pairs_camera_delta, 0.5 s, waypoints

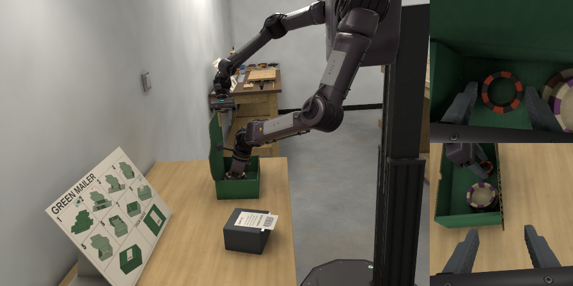R 34 -80 1555, -1 94 -34, -98 5 17, 55. L 63 164 1367, -27 89 37, 15 -35 93, 57. Base. Camera 639, -11 -94 -33

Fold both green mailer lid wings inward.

R: position x=+0 y=+0 z=+0 | L: position x=+16 y=-82 z=-45 rotation rx=+0.8 ry=+2.2 rz=+1.3 | base forward=+0 left=+0 turn_left=+0.0
